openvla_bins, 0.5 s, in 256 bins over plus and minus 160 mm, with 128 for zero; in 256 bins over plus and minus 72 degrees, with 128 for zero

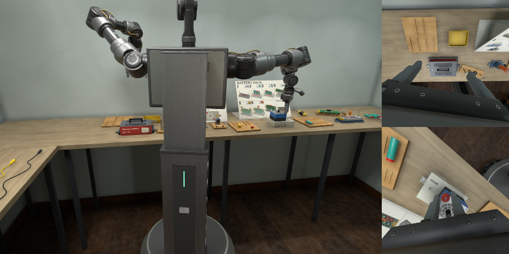R 642 -108 1630, 0 94 33, -52 28 -81, 27. L -355 -337 1591, 0 94 34, 100 3 -8, 110. Base. Camera 1356, 0 -94 -34

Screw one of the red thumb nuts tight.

128 128 128 128 28 93 62 128 128 128 128 128 128 255 128 128 128
